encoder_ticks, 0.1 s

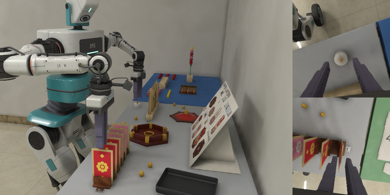R joints 91 72 -87 92 90 -94 9, 451 -449 161, 0 0 -100, 18 -98 0, 20. L joints 83 106 -103 140 76 -76 36, 231 389 67, 0 0 -100, 0 100 0, 56. Torso joints 314. Base. Camera 869 -1168 559, -33 90 -28, 93 36 3
3081,2872,1056,3097,3073,983,2155,20,2990,3252,879,3646,2910,1184,2460,56,314,0,0,2048

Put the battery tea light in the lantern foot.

3081,2871,1056,3097,3073,983,2155,20,2972,3238,858,3637,2883,1212,2472,56,314,0,0,2048
